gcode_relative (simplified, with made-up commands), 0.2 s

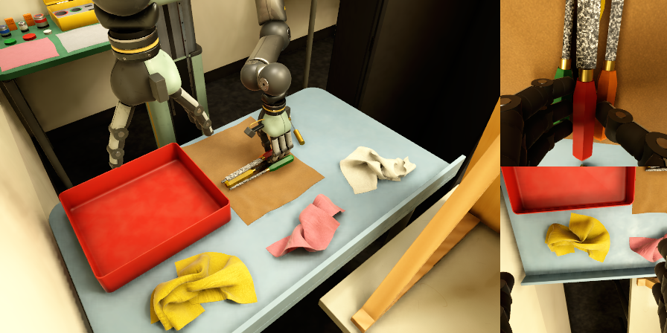R 548 -308 363, 0 0 -100, 0 100 0, 126, tips 0 -75 145, 23 74 147, 0 74 147, -23 74 147. L 420 38 49, 0 0 -100, -100 0 0, 18, tips 0 19 145, 23 -17 146, 0 -17 147, -23 -16 147. Base. Camera 974 -440 714, -58 41 -70, 60 80 -2

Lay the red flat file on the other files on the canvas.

T2 G91 G1 X-0.1 Y-0.6 Z-4.2 A0.0 B0.0 C0.0 S3.3
